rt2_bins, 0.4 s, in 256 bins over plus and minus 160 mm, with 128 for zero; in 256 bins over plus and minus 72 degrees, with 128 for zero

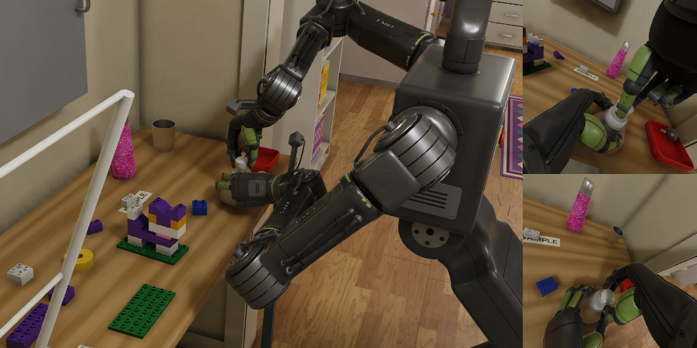R 447 -78 96, 0 2 -100, 83 -55 -1, 28, tips 6 25 123, 25 66 125, 7 70 125, -10 43 56, -22 42 50. L 439 -75 42, 46 -75 -48, -85 -52 0, 54, tips 15 -15 124, 25 -81 125, 7 -88 125, -10 -43 56, -22 -41 51. Base. Camera -83 1178 771, 32 -83 -46, -92 -39 7

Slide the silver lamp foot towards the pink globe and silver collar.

0 132 126 145 129 127 127 43 134 110 129 127 148 128 127 144 128 128 126 134 128 127 131 128 128 128 128 128 128 150 128 128 128 128 128 128 128 128 128 128 128 128 128 128 128 128 128 128
